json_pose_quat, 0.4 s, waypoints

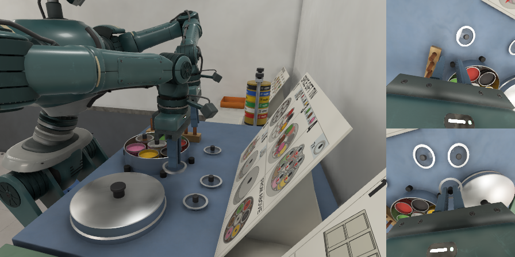R 412 -141 84, -1 -1 -100, 1 -100 1, 13. L 394 119 89, 13 1 -99, 11 -99 1, 26. Base. Camera 587 -635 365, -24 90 -36, 97 26 0
{"right": {"position": [0.412, -0.141, 0.084], "rotation": [0.003, 1.000, 0.004, -0.003], "gripper": 0.013}, "left": {"position": [0.394, 0.119, 0.089], "rotation": [0.001, -0.997, -0.054, -0.063], "gripper": 0.026}, "base": [0.000, 0.000, 0.000]}

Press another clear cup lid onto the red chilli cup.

{"right": {"position": [0.373, -0.056, 0.088], "rotation": [0.001, 1.000, 0.005, -0.004], "gripper": 0.000}, "left": {"position": [0.480, 0.170, 0.084], "rotation": [0.000, -0.994, -0.037, -0.104]}}
